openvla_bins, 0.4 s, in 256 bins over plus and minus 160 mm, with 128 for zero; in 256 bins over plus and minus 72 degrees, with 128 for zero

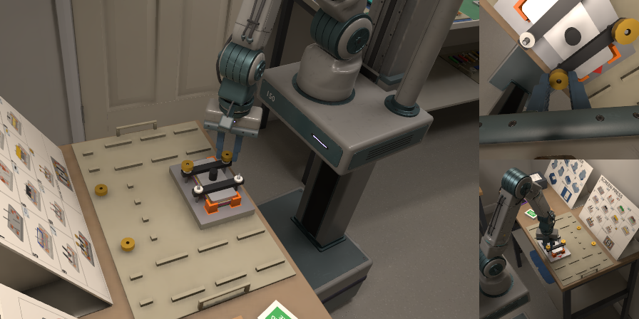R -26 -13 1014, -14 74 66, -98 -18 0, 23. Base. Camera 746, 14 -74 -66

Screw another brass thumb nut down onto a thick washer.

128 128 128 116 191 184 1 128 128 128
